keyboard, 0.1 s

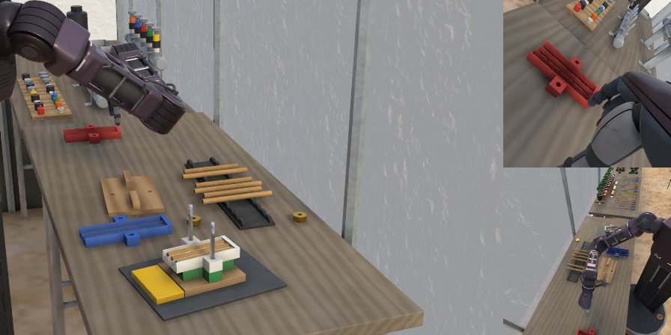R -342 580 1900, -2 100 -1, -33 1 94, 51, tips 13 -4 105, 13 82 106, 6 36 62, -8 34 55, -18 34 49. Base. Camera 676, 1 35 94, 100 -2 0

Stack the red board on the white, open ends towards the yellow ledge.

> a9 f3 w20 x1
